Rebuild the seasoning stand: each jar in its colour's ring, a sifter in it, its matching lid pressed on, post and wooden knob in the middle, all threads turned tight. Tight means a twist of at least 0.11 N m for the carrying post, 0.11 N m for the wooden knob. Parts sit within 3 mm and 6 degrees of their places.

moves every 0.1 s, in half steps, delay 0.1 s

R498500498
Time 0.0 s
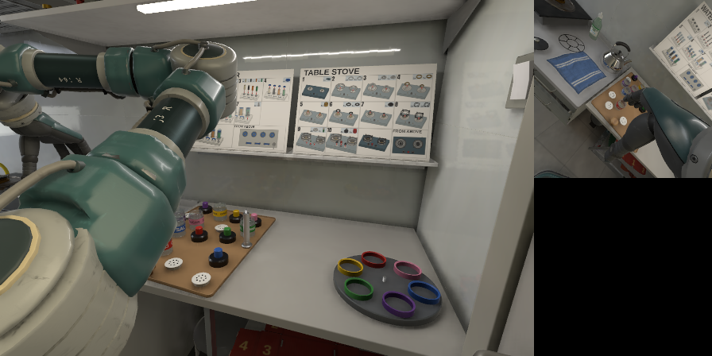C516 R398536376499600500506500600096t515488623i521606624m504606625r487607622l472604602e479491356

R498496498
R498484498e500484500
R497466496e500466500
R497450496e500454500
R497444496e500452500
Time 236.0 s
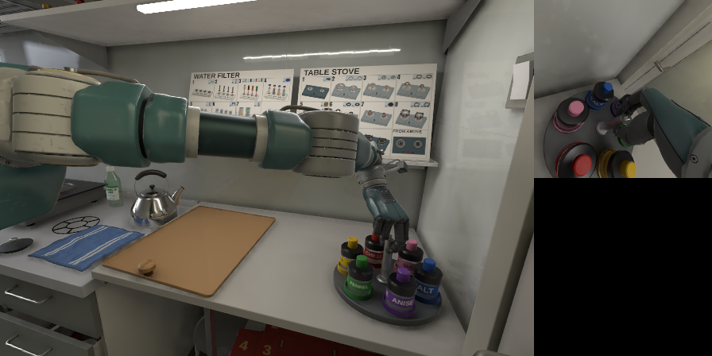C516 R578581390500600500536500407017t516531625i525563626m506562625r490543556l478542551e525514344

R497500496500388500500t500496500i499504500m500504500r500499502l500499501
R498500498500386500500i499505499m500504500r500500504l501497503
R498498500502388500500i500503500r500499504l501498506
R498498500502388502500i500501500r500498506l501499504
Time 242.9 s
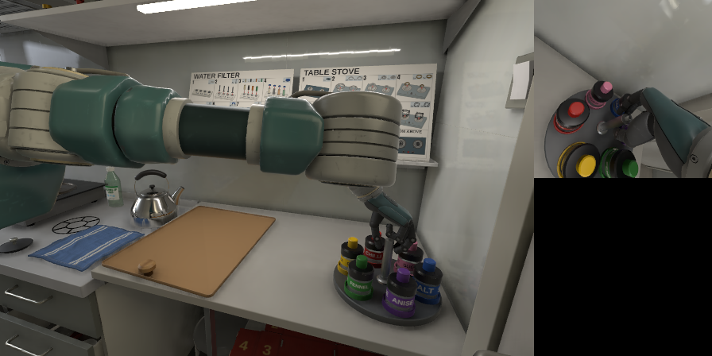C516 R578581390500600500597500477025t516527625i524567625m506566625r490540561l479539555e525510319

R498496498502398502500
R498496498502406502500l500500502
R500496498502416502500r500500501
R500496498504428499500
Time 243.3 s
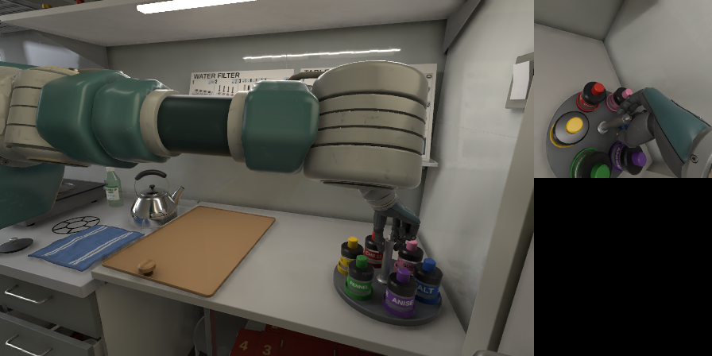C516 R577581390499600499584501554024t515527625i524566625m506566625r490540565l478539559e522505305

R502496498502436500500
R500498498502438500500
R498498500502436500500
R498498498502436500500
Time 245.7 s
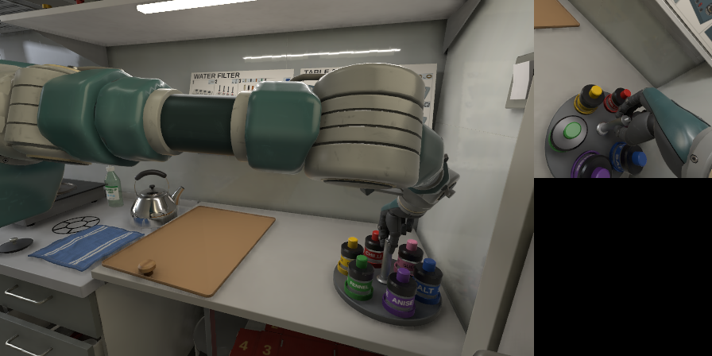C516 R578581390500600500521500598012t515532624i524558625m507561626r491540564l479539558e523506308

Rm499491496r500500497l500500498
R498498498t502513496l500500498
Rt502514496r499500497l500500498
Rl500501498
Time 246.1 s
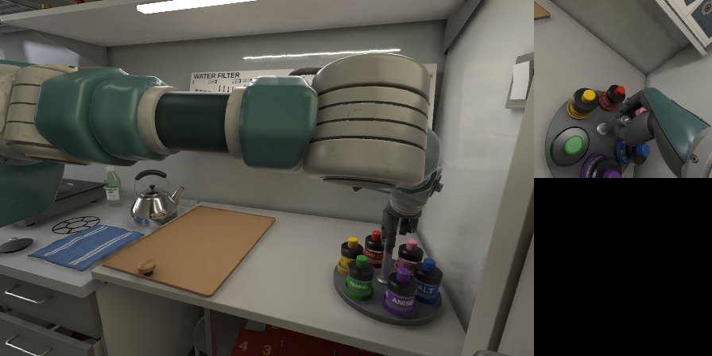C516 R578581390499600500538500593012t515532624i523558625m506559625r491540561l479539555e522505306

Rr500501497l500501498
Rt501511497i499495498m500494498
R498496498500498498500t500504499i500498499m500498499r500500501l500499500
R498496498500492498500t500499500i500501500m500501500l500499501
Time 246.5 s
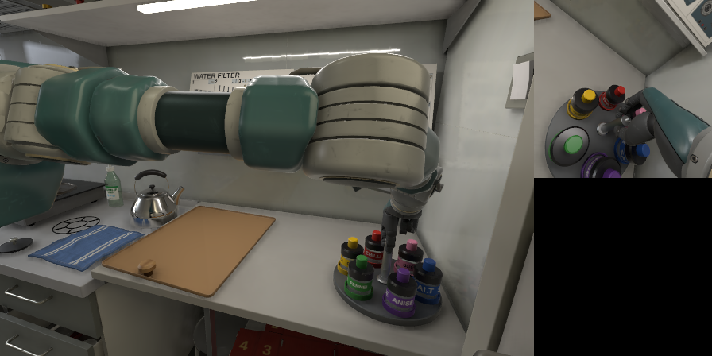C516 R578581390500600500537500593013t515532624i524558625m506560625r490541558l479540553e522505306

R496498499500478500500t500499500i500501500m500501500
R496498499500464500500t500498500i499502500m500502500
R496498499500448500500t500498500i500502500m500502500
R496498499500438500500t500496500i500505500m500505500r500500501l501500501
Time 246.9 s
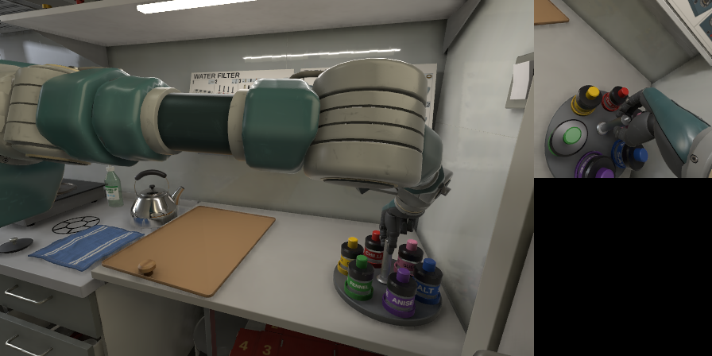C516 R578581390500600500520500598017t515530624i523561626m506562626r490540559l478539554e523506307

R496498501502434500500t500497500i500506500r500500503l501500503
R496496501502438500500t500499500r500500504l500500504
R496496501500458500500i500502500r500500504
R496498499500482500500r500500502
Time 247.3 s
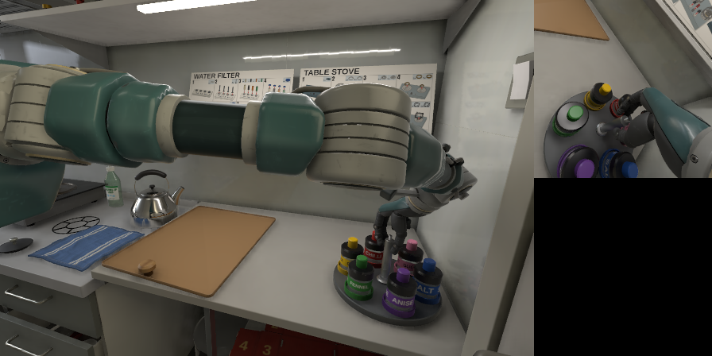C516 R578581390500600500478500597025t515527624i523567626m506566626r490540563l479539557e525509316

Ri500499500r500500502l500500502
Rr500500502
hold
R496498499500502500500t500505500i500494500m501495500l501500501
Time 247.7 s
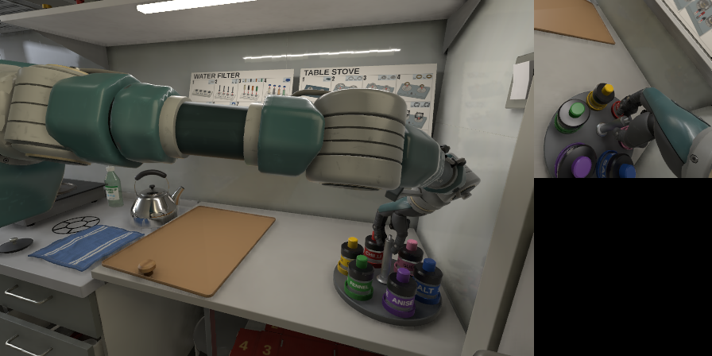C516 R578580390500600501474499597024t515527624i523566626m506567626r490540566l478539559e525510319

R496498499500506500500
R497498496500508500500t500505500i500494500m500494500
R497498496500510500500t500499500i500494500m500494500
R496498499500516500500i500494500m500497500
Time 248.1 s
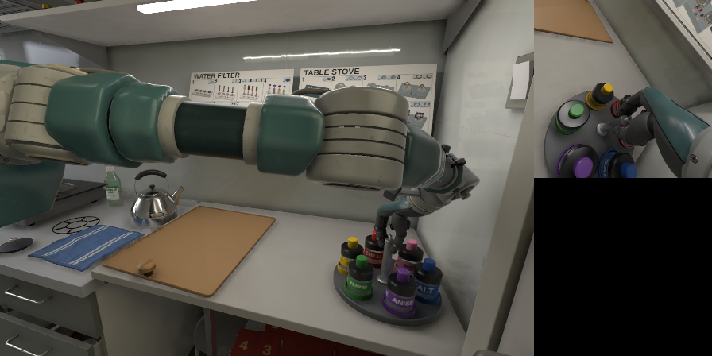C516 R578580390500600501479499598015t515530625i524560626m506561626r490540566l479539560e525509318

R496498499500528500500t501506498i500497498m500498498l500500499
R497500496498542498500t502516496i499497498m499496497r500500497l500500498
R497498496500554498500t502520494i499495497m499494497l500500497
R496496499500560500500t502514496i499495498r500500497
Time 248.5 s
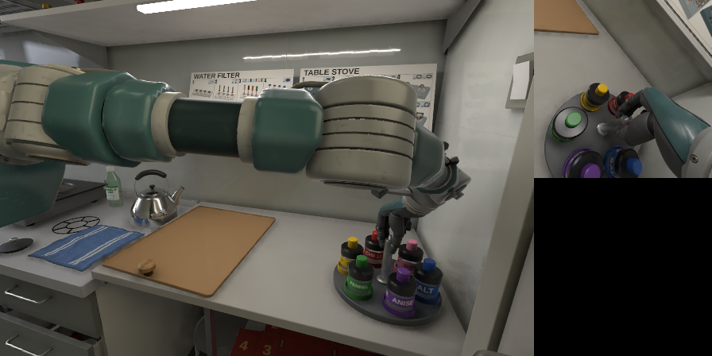C516 R578581390500600500505500600012t515532624i524558625m506560625r490540564l479539558e524507311

R496498499500562500500i499494498r500500497l501501497
R498498500500550500500t502512497r500500497
Rr500500497l501501498
R496496499500508500500r500500497l500500498
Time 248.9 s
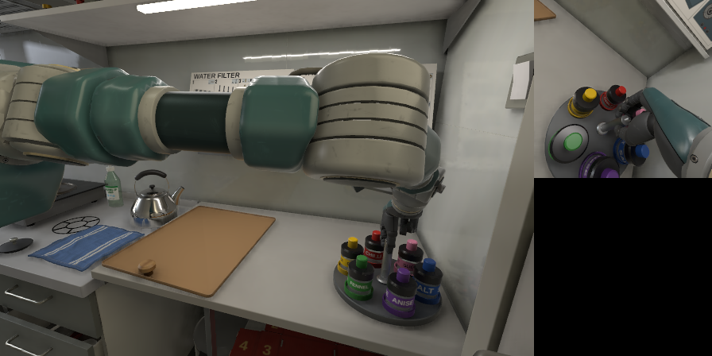C516 R578581390500600500536500593012t514532624i524558625m506560625r490540561l479540555e523505306

hold
Ri498494498r500501497l500500498
Rt502509497i499495498m500495498r500501499
R498498498500498500500t501503499i500498499m500498499r500500501l501500500
R498498498500492500500t500499500i500501500m500501500l500500501
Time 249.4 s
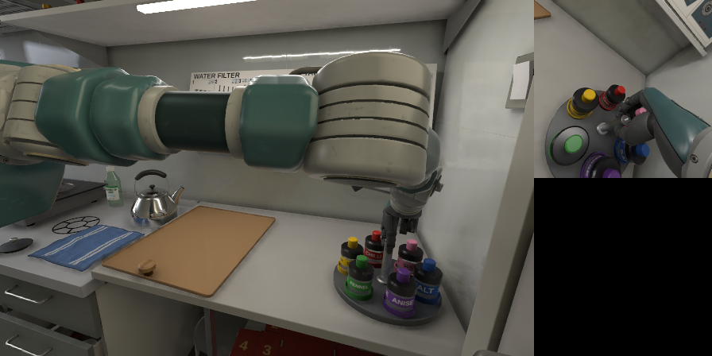C516 R578581390500600500537500593012t515532624i524559625m506560625r491541557l479540552e522505306

R496496499500478500500t500499500
R496498499500464500500t500498500i500502500m500502500
R496498501502448500500t500498500i500502500m500502500
R496498499502438500500t500496500i500506500m500505500r500500501l500500501
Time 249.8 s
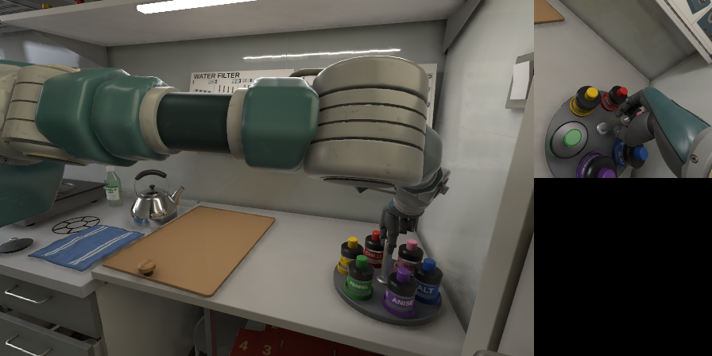C516 R578581390500600500520500598017t515530624i524561625m506562625r491540559l479540553e523506309

R496498499500434500500t500498500m500504500r500500502l500500502
R496498499500438500500r500498503
R496498501500458500500r500499503l500500502
hold
